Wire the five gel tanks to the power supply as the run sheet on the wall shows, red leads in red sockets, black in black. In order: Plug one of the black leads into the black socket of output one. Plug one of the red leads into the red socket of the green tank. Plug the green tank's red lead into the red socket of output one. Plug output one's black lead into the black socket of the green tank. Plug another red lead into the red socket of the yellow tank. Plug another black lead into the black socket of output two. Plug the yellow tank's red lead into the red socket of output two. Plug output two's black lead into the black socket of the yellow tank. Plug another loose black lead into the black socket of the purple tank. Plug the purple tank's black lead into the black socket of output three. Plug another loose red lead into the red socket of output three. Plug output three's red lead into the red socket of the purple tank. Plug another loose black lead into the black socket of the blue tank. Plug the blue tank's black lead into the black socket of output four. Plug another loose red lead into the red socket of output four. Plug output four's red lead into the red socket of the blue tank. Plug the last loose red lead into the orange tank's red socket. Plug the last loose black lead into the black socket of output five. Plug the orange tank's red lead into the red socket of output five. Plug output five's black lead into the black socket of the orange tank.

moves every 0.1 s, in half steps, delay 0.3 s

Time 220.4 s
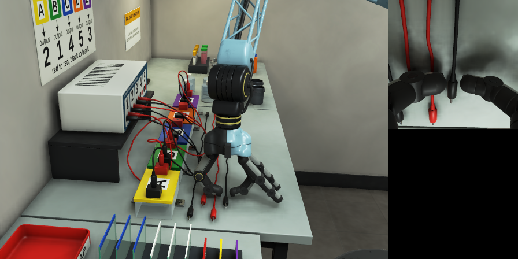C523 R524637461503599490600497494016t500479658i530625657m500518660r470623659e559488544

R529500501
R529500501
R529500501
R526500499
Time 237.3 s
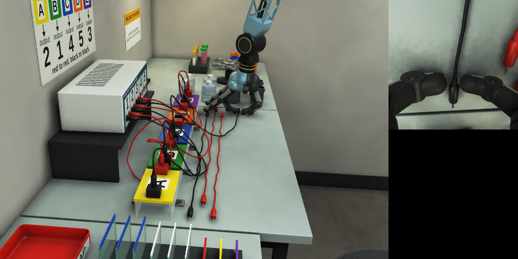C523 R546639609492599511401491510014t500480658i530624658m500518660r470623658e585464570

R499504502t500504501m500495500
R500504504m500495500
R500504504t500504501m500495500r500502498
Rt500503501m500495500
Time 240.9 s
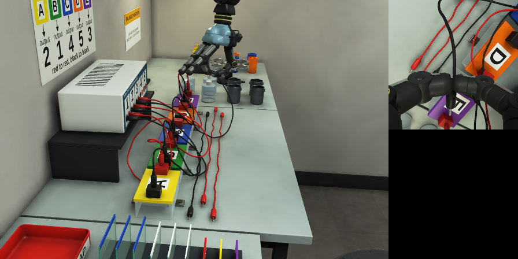C523 R518596583491597478419480445000t500488657i530625657m500508659r470619662e604448573

R406506424474444531500
R411526427475452529500
R419542430478460529500
R436554443484472523500
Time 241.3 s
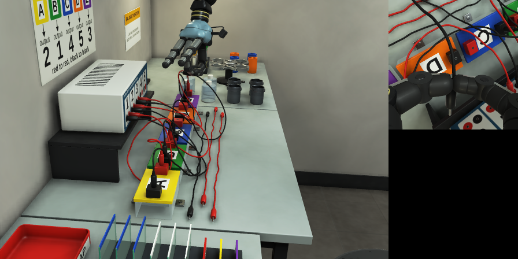C523 R498591567490589456457456421000t500488657i530625657m500508659r470619662e599463586

R454556456491484515500
R471550471495492509500
R483538482497496505500
R494520491
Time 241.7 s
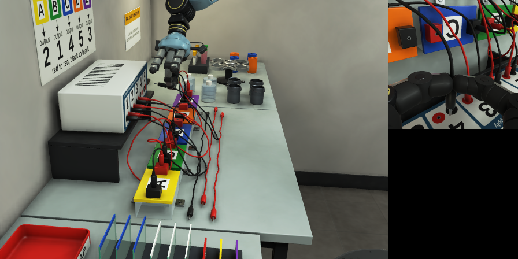C523 R481598552490580440492440421000t500488657i530625657m500508659r470619662e588485592

R498506496
hold
hold
hold
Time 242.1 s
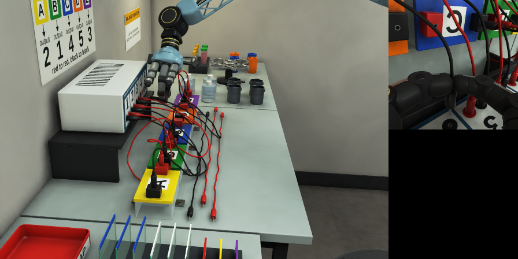C523 R477607548490578438498437422000t500488657i530625657m500508659r470619662e584494593

R496496502
R492494505
R492494505
R492496505
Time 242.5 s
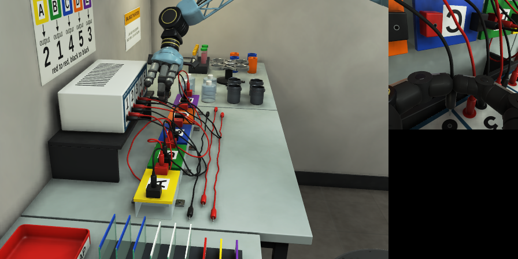C523 R476606548490578438498437422000t500488657i530625657m500508659r470619662e584494592

R491494504
R489496503
R491500499
R492504498
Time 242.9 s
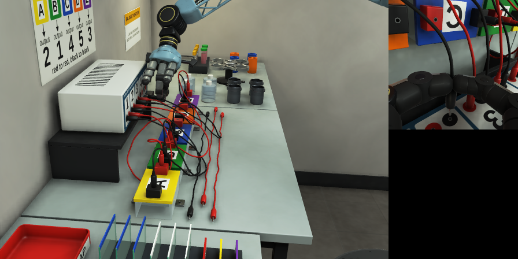C523 R475605548490578438498437422000t500488657i530625657m500508659r470619662e583495592

R491504495
R492502498
R492500498
R495498501
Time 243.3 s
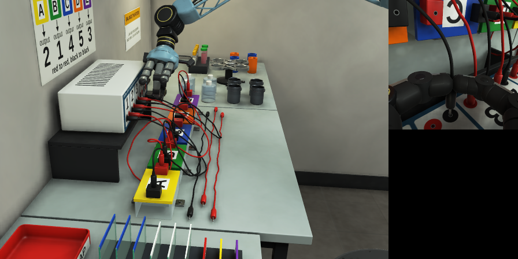C523 R473606548490578438498437422000t500488657i530625657m500508659r470619662e582496591

R497494505
R498490508
R498490508
R498488511
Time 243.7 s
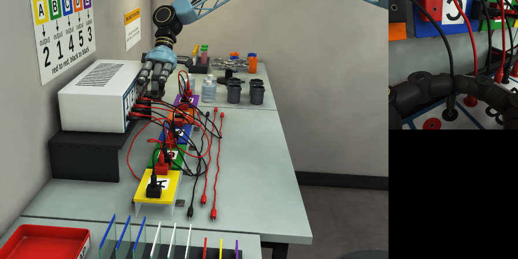C523 R472606548490578438498437422000t500488657i530625657m500508659r470619662e581497591

R498486511
R497488510r500507494
R492490509
R489492507501502503500
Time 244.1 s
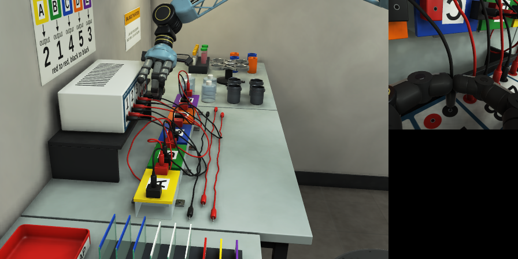C523 R472604549491578438498437422000t500487657i530625657m500508660r470619662e581497591

R488494504r500504496
R486496503
R484496504
R484494504
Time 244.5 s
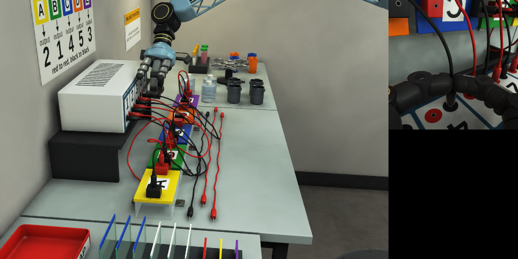C523 R471604550491578438498437422000t500487658i530625657m500508660r470625657e580497590

R490494505
R490494505
hold
hold
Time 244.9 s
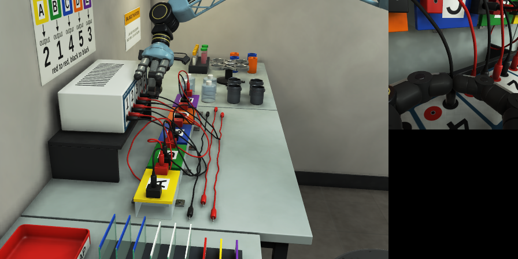C523 R469604550491578438498437422000t500487658i530625657m500508660r470624658e579498589

R492496505t500499500m500504500r500502498
R495498504t500495500m500509500
R496498502t500491500m500513500
R500500500t500490500
R502500501m500504500
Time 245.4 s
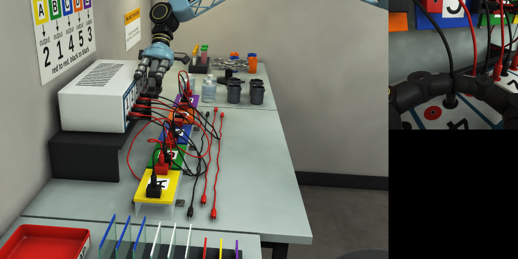C523 R469604550490578438498437422000t500487658i530625657m500509660r470623658e579498589

Rt500498500m500499500
R502498501t500501500
R502496501
R503492507
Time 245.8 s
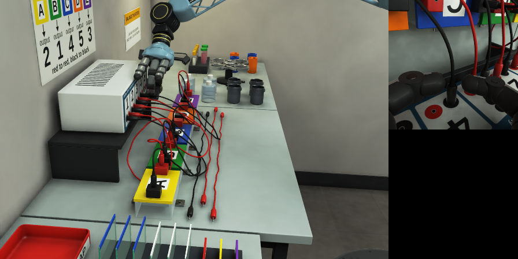C523 R469604550489578438498437422019t500478657i530625657m500520660r470623658e580497590

R504486509
R512472507501502498500
R524458498502506492500
R542442481507514485500e530426490
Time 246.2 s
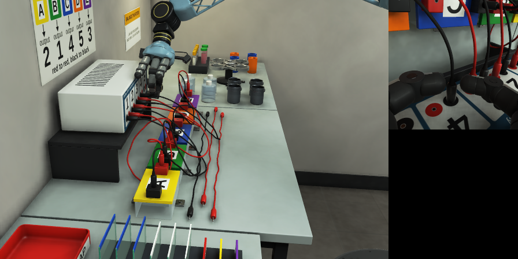C523 R469602551489578438498437422016t500479658i530625657m500518660r470623658e580497590

R553436462510520480500e536402475
R559438442513526475500e528388449
R557448425515530472500e517390426
R551462412516530470500e505400410
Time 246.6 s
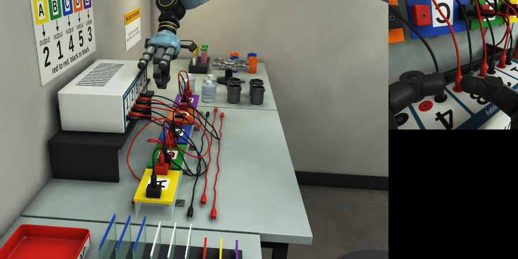C523 R476593549491580441487440421016t500479658i530625657m500518660r470623658e585487590

R549470403518532471500
R551476400520532470500
R556482396520532470500
R559486395518534474500
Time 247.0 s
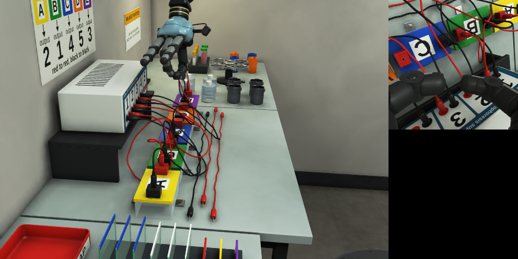C523 R488583532496588452458455421016t500479658i530625657m500518660r470623658e589463575

R564490394517534475500
R571494391519534476500
R573496390518536478500
R576500389516538482500
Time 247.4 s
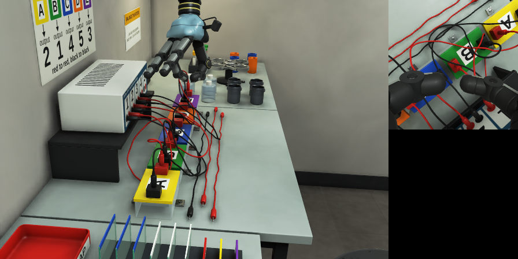C523 R503579508505594467429480433016t500479658i530625657m500518660r470623658e591444546

R579502393517538484500
R574508397515538486500
R567512398514536488500
R560518405514536492500
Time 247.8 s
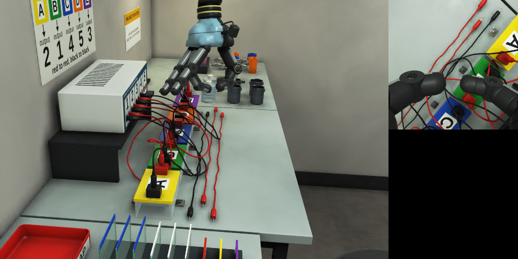C523 R519580484510597477411499455016t500479658i530625657m500518660r470623658e595435525

R554524411516534493500
R547530414515534495500
R541542417515534495500
R538554422514532497500
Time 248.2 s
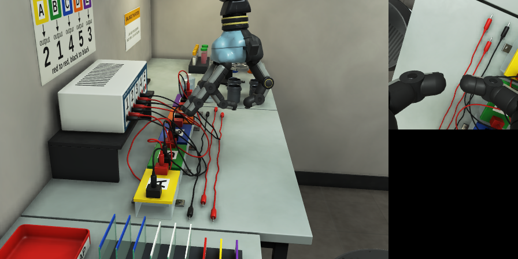C523 R531583466512598484403508478016t500479658i530625657m500518660r470623658e598432511

R534572432514528497500
R530588443514526497500
R518588462510518499500
R510580480505510499500
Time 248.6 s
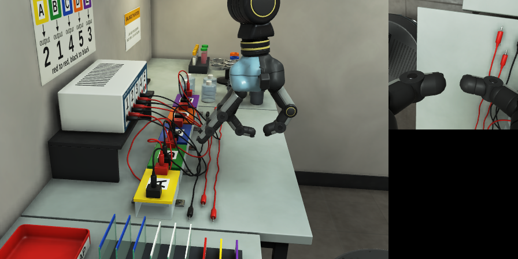C523 R540593449512599492401513504016t500479658i530625657m500518660r470623658e596435494

R503560495502506501500
R500544500502504501500
R502522501
R500508500
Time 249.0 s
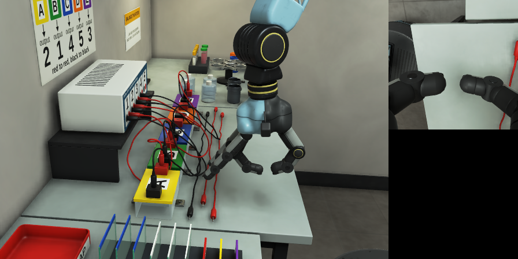C523 R544611442514599498402514517016t500479658i530625657m500518660r470623659e588445479

hold
hold
R502512504
R504528509
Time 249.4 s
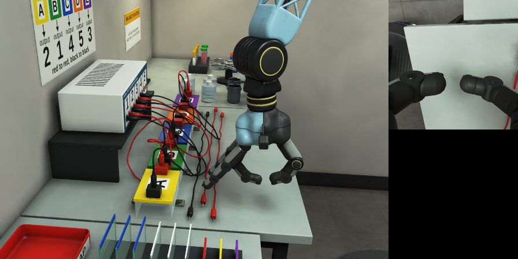C523 R544616442514599498403514518016t500479658i530625657m500518660r470623659e585449477

R505548515
R503560514
R503560511
R500554507
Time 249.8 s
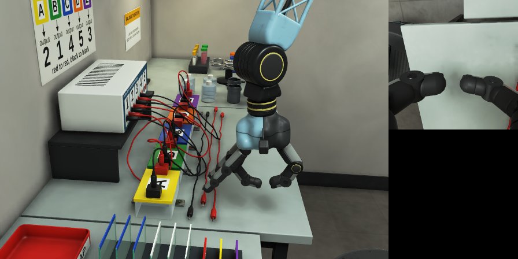C523 R544620443513599498403514518016t500479658i530625657m500518660r470623659e584450477

R502542504
R502528501
R507514500
R513504498i500499501
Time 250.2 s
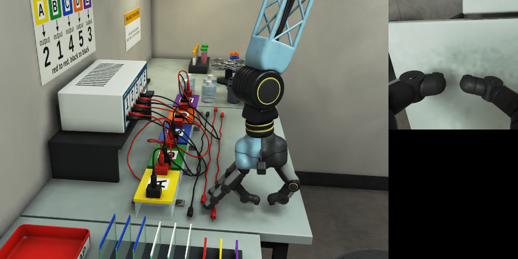C523 R544632445514599498403514518016t500479658i530625657m500518660r470623659e577458475

R526500499r500503497
R535500500498500499500i500499501r500503497
R538500499r500504496
R537498501
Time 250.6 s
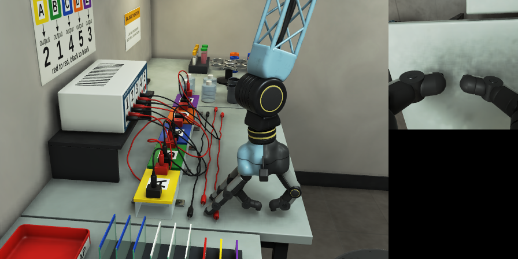C523 R546635445513599498402513518016t500479658i530625656m500518660r470624658e576461474

R523488500r500504496
R504476500
R495462501498488499500r500502498
R491450499496472502500r500501499
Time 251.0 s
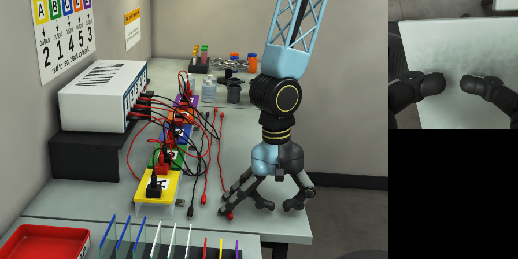C523 R554635445513599497402513518016t500479658i530625657m500518660r470624657e578458473

R487442499493448503500
R478442498491428504500
R468452502492420505500
R464464502497418505500
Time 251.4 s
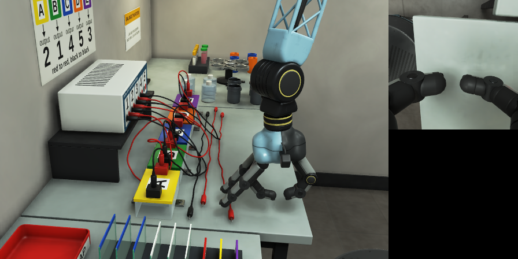C523 R553626445512599497401512503016t500479658i530625657m500518660r470624657e582453476

R466474498497416505500
R469480497497416505500
R477484500495414504500
R485488498496412502500
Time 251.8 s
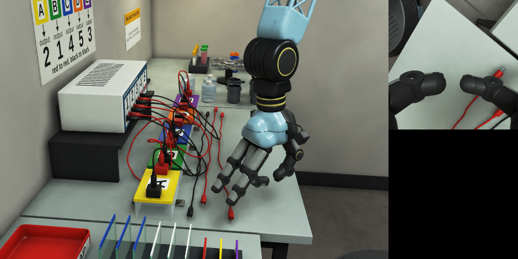C523 R546616444510600499417508445016t500479658i530625657m500518660r470624658e583448486

R492492498495412501500
R497494498490412501500
R496494500487410502500
R491496499487410502500
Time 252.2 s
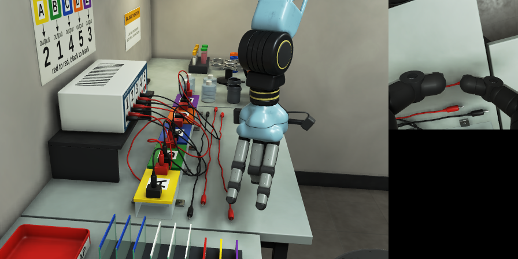C523 R542613444507600501469503405016t500479658i530625657m500518660r470624658e580449493

R484500500487412502500
R477504500486412503500
R467506501487412506500
R462508501488414509500
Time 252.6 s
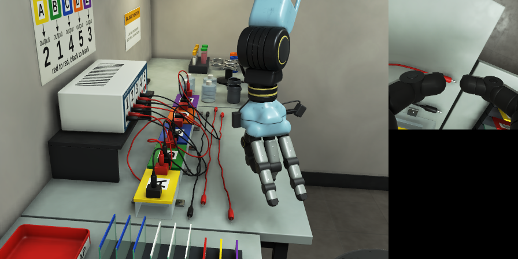C523 R540612443507600496543494410016t500479658i530625657m500518660r470624658e574454509

R465516500490416508500
R469524500492420509500
R477534500494428510500
R484540500495440509500
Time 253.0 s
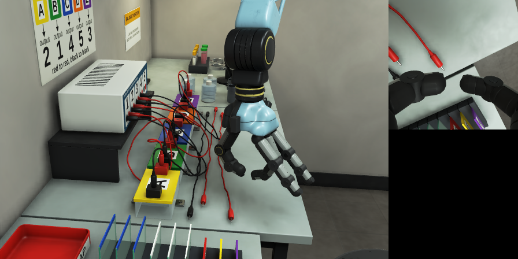C523 R533613443506599492586491449016t500479658i530625657m500518660r470624658e569461520

R491542499497460505500
R496538500498478503500
R501522498
R503506499501498503500
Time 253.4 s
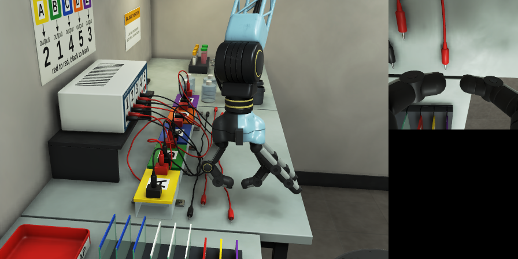C523 R528621443505599490600495498016t500479658i530625657m500518660r470624658e562472527

hold
hold
R495516509500504500500
R490534517500506500500
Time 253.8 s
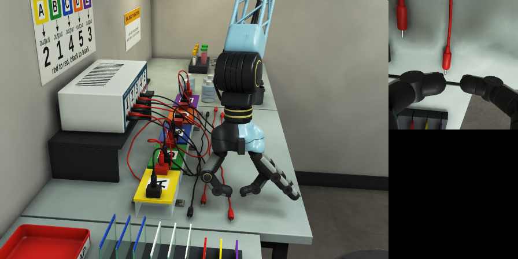C523 R528625443503599490600497505016t500479658i530625657m500518660r470624658e560476527

R490550517498506499500
R491556515500506500500
R494550510e483534497
R498534503500502500500e488526497
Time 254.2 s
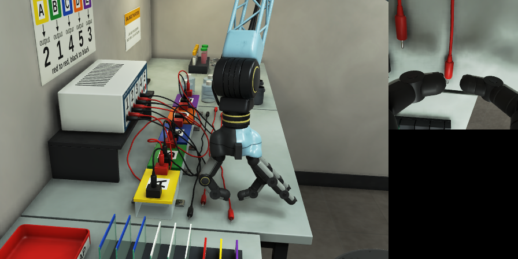C523 R527630445503599490600497502016t500479658i530625657m500518660r470624658e559478527

R501518503
hold
Rt500500501
hold
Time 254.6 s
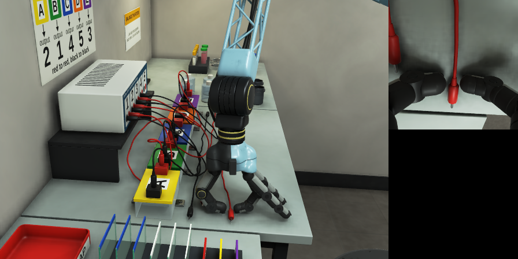C523 R526639447504599489600496499015t500480657i530625657m500518660r470624658e556485526

R503504499m500499501r500501499
R504504498t500504501m500496500
R503504495
R503504495m500496501
Rt500503501m500496501
